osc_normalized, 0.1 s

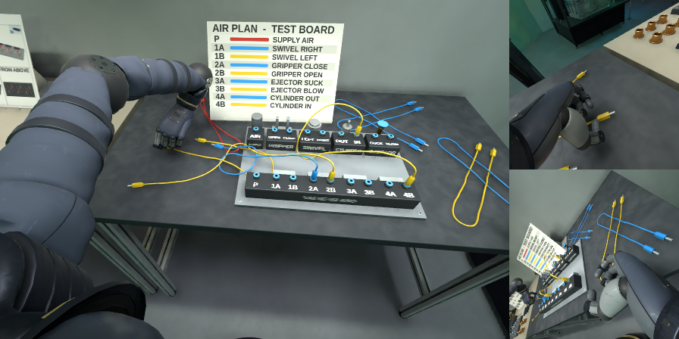R 581 -363 103, -14 98 -13, 92 8 -39, 13, tips 17 27 107, 18 67 107, 6 43 75, -10 40 66, -21 39 59. L 506 519 16, -4 37 -93, 100 10 0, 13, tips 18 -27 106, 17 -67 107, 6 -43 74, -10 -40 66, -21 -39 60. Base. Head 26 49. Camera 120 35 528, 59 29 -75, 44 -90 0

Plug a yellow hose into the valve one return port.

[0.000, 0.000, 0.000, 0.000, 0.000, 0.000, 0.73, 0.000, 0.000, 0.000, 0.000, 0.000, 0.000, 0.000, 0.000, 0.000, 0.000, 0.000, 0.000, 0.000, 0.000, 0.000, -0.005, 0.023, -0.043, 0.000, 0.000, 0.000, 0.73, 0.000, 0.000, 0.000, 0.000, 0.000, 0.000, 0.000, 0.000, 0.000, 0.000, 0.000, 0.000, 0.000, 0.000, 0.000, 0.000, 0.000, 0.000, 0.000, 0.000]
